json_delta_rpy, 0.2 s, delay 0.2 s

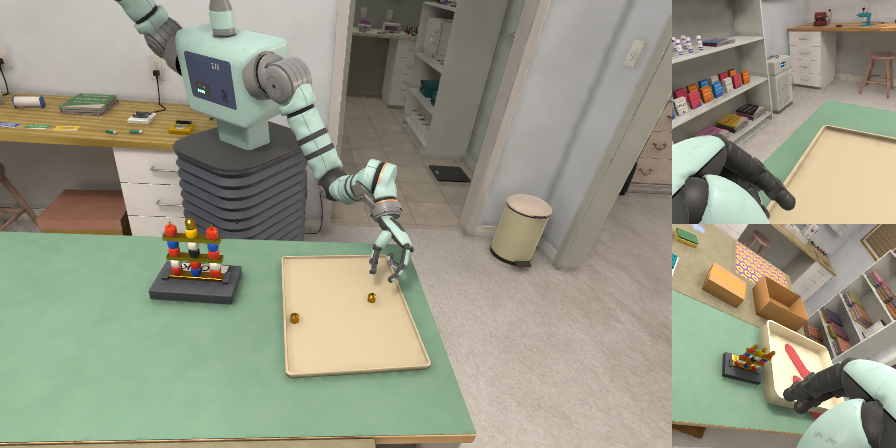R 405 5 474, 0 0 -100, 100 0 0, 81, tips 13 -10 103, 18 89 104, 3 90 105. L 306 707 51, 64 0 -76, 1 -100 1, 16, tips 13 -20 105, 13 -59 105, 5 -37 62. Base. Camera 882 936 536, -73 -44 -53, -56 82 9

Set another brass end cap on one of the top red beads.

{"right": {"position": {"x": -0.3, "y": -0.1, "z": 0.1}}, "left": {"position": {"x": 4.0, "y": 0.2, "z": -2.8}}}
